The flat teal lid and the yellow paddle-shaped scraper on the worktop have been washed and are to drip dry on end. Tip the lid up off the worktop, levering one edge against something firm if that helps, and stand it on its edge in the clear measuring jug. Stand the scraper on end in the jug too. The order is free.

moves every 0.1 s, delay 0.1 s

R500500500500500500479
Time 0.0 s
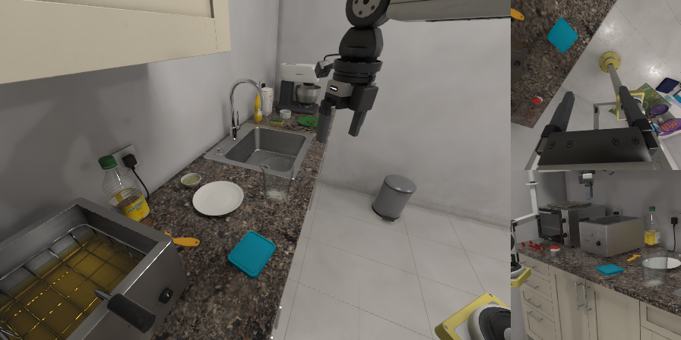C536 R537541336500600500593500536068

R489510501501496501500
R472525503504491502500
R460536505506487502500
R457538505506486503500
R457538505505485504500
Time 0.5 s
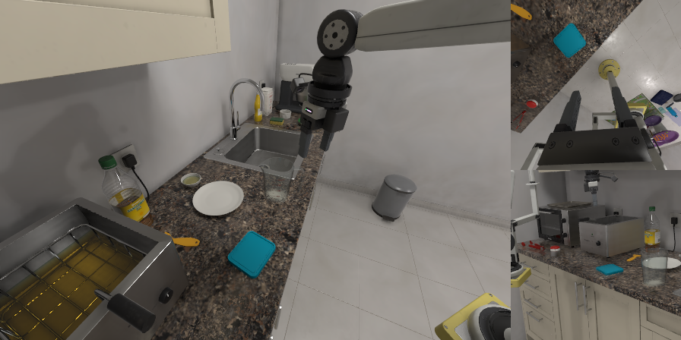C536 R523554338496600507586500550047

R457538505505485504500
R457538505505486504500
R457538505505486505500
R457538505505486505500
R457537504505486505500
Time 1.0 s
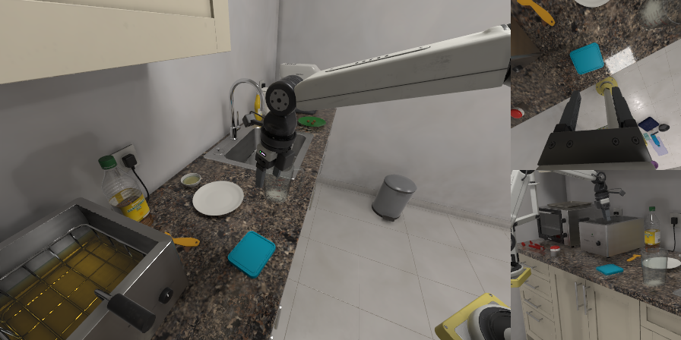C536 R502572341487598513572500569047

R457537504505486506500
R456538504504485506500
R456538504503485506500
R456537504503486506500
R457537504503486506500
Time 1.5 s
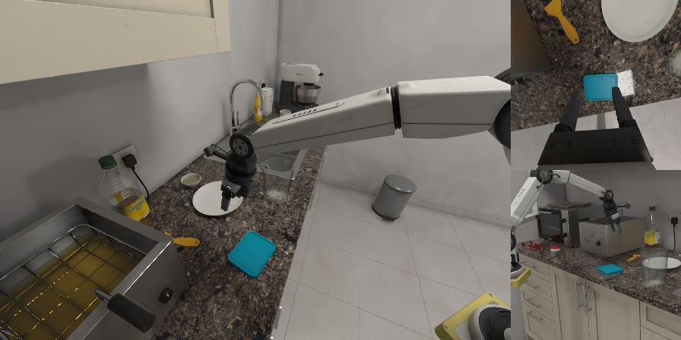C536 R479592343474595515551500586047

R457538504503486506500
R457538504503486506500
R456537503502486507500
R457536503502486507500
R458536503502486507500
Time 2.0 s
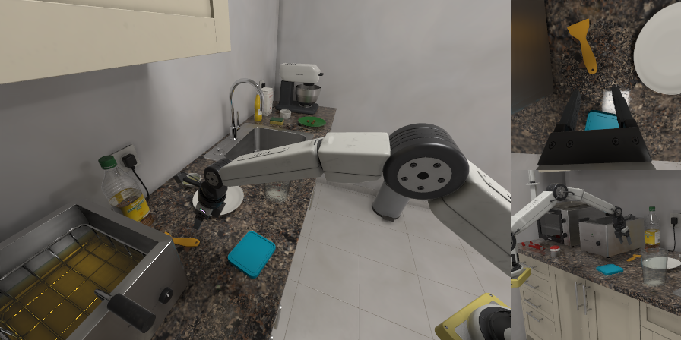C536 R454614345459591511525500597047

R464535502501488506500
R473535502500491504500
R483531501500494503500
R493527501
R498518501
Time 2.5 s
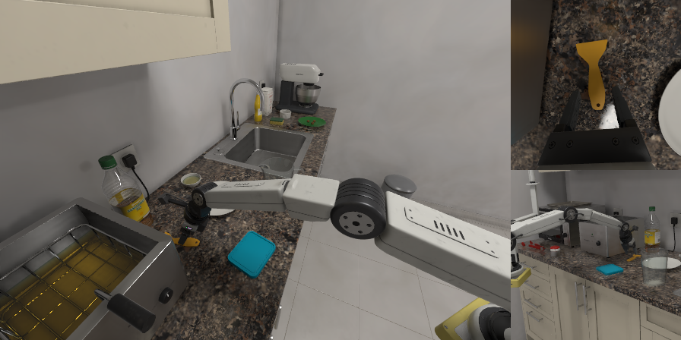C536 R442629346452588505511500599047

R500509501
hold
hold
hold
R500502499500501500500
R500504498
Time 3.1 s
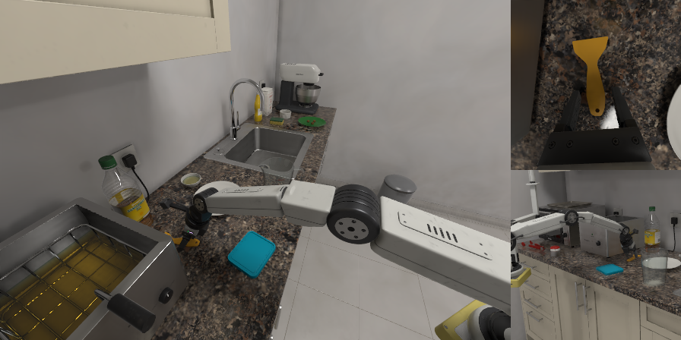C536 R442633346452587505511500599047

R500505499
R500506500
R500506500
R500506500
R500505500
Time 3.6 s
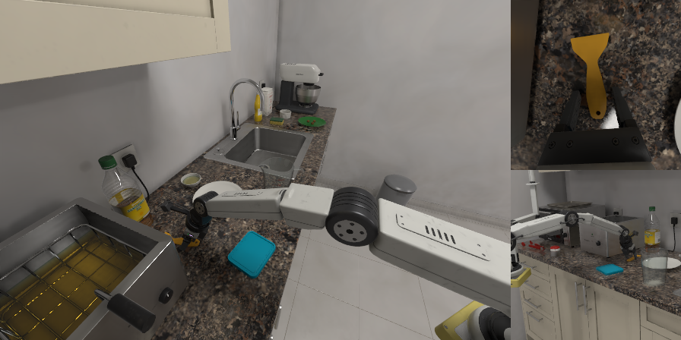C536 R442636346452587506512500599047

R500506500
R500500500
hold
hold
hold
hold
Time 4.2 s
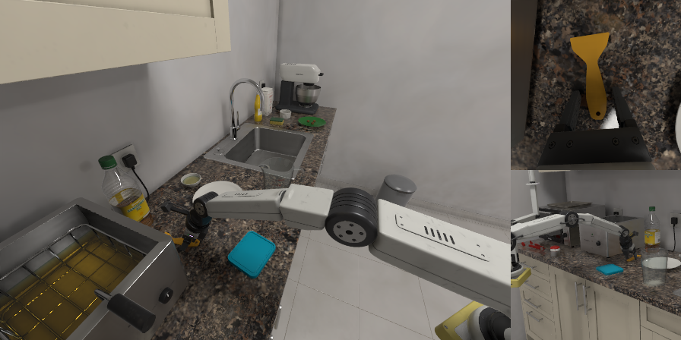C536 R442636346452587506512500599047

hold
R500500500500500500495
hold
R500501499500500500495
hold
R500501499500500500495
hold
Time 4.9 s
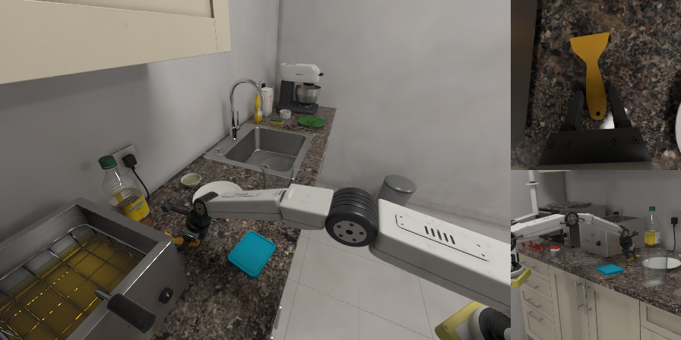C536 R442636346452587506512500599033

R500501500500500500495
hold
R506493501
R515480504500501500505
R525473507500501500500
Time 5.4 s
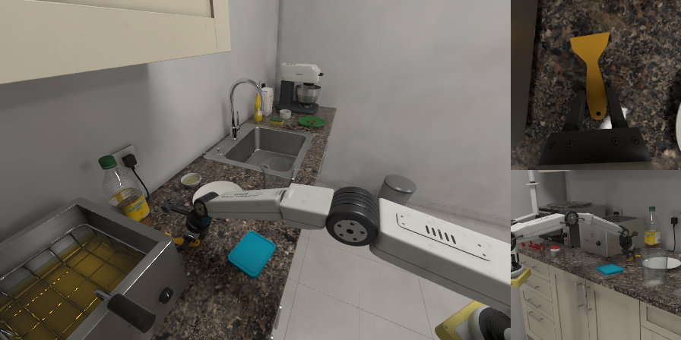C536 R443634346452587506512500599032

R537484509
R545495510
R550500512
R553500512500501500500
R556500512
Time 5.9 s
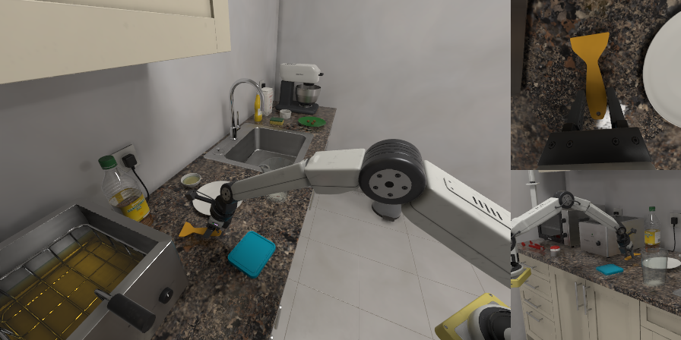C536 R462629350452587506513500599032

R557500512
R556501513
R556500513500501499500
R556500513
R556500513
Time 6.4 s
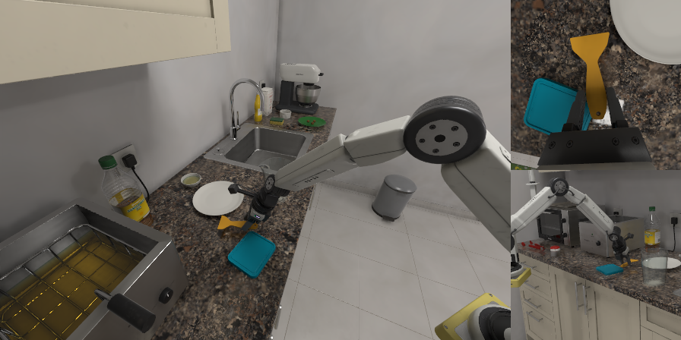C536 R492628357452587507514500599032

R556500513500500500500
R556500512
R555500512500501500500
R555501513
R551505512
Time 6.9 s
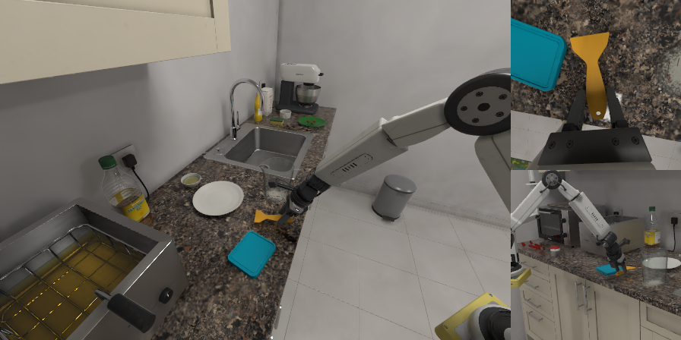C536 R521628363452587508516500599032

R544509510
R527516506
R511520502
R502515500
R500506501
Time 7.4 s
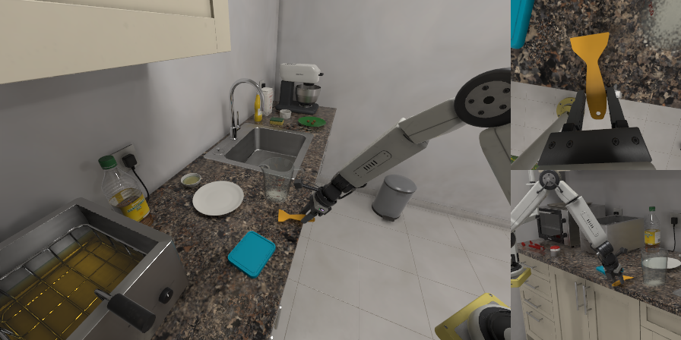C536 R540635367452588507516500599032

hold
hold
R500500499500500500512
hold
hold
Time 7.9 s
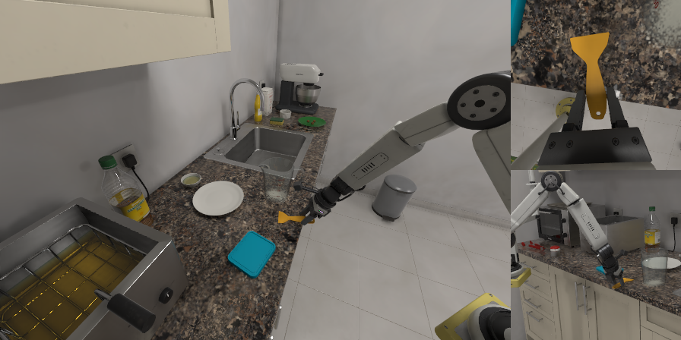C536 R540636367452588508516500599040

hold
R500499500499501500500
R502494500497503499500
R505488500494506498500
R507489499490509498500
